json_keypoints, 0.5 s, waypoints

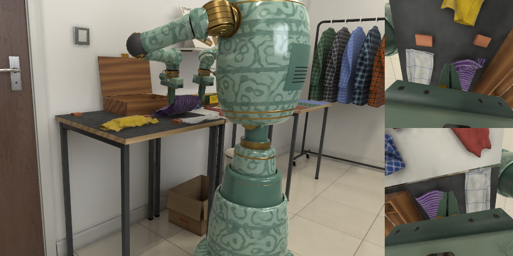R 436 -153 899, 11 0 -99, -99 0 -11, 2. L 441 71 896, 11 -8 -99, 99 0 11, 2. Base. Camera -597 1108 1094, 64 -74 -22, -75 -66 4
{"right": {"points": [423.1, -153.2, 1018.7, 446.9, -153.3, 900.6, 425.2, -153.3, 898.2]}, "left": {"points": [427.4, 81.1, 1014.8, 451.3, 71.2, 897.1, 429.7, 71.2, 894.7]}, "base": [0.0, 0.0, 0.000]}

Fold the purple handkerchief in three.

{"right": {"points": [383.5, -153.1, 997.2, 402.1, -153.1, 878.1, 379.3, -153.1, 876.7]}, "left": {"points": [387.8, 81.1, 995.3, 406.6, 71.4, 876.6, 383.7, 71.4, 875.2]}, "base": [-0.1, -0.6, 0.000]}
